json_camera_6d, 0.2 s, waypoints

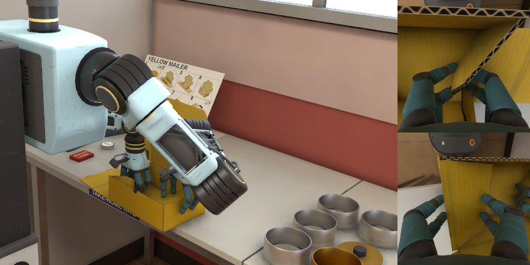R -57 186 1452, -22 85 49, -68 -49 55, 61, tips 18 -39 131, 19 38 131, -19 39 131, -19 -39 131. L -194 178 1590, -5 94 33, -73 -26 63, 0, tips 19 -1 127, 19 -16 127, -19 -6 125, -19 9 126. Base. Camera 1520, 6 -94 -35
{"right": {"position": [-0.057, 0.186, 1.452], "rotation": [-0.704, 0.209, -0.678, -0.676, -0.489, 0.551], "gripper": 0.061, "thumb": [0.018, -0.039, 0.131], "index": [0.019, 0.038, 0.131], "middle": [-0.019, 0.039, 0.131], "ring": [-0.019, -0.039, 0.131]}, "left": {"position": [-0.194, 0.178, 1.590], "rotation": [-0.684, 0.211, -0.699, -0.728, -0.263, 0.633], "gripper": 0.000, "thumb": [0.019, -0.001, 0.127], "index": [0.019, -0.016, 0.127], "middle": [-0.019, -0.006, 0.125], "ring": [-0.019, 0.009, 0.126]}, "base": [0.000, 0.000, 0.000]}

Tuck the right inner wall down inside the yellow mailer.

{"right": {"position": [-0.059, 0.192, 1.457], "rotation": [-0.703, 0.207, -0.680, -0.709, -0.279, 0.648], "gripper": 0.059, "thumb": [0.018, -0.038, 0.131], "index": [0.019, 0.038, 0.131], "middle": [-0.019, 0.039, 0.131], "ring": [-0.019, -0.037, 0.131]}, "left": {"position": [-0.196, 0.187, 1.595], "rotation": [-0.681, 0.216, -0.700, -0.730, -0.271, 0.627], "gripper": 0.000, "thumb": [0.021, -0.014, 0.120], "index": [0.019, -0.003, 0.124], "middle": [-0.019, 0.007, 0.118], "ring": [-0.019, -0.003, 0.121]}, "base": [0.000, 0.000, 0.000]}
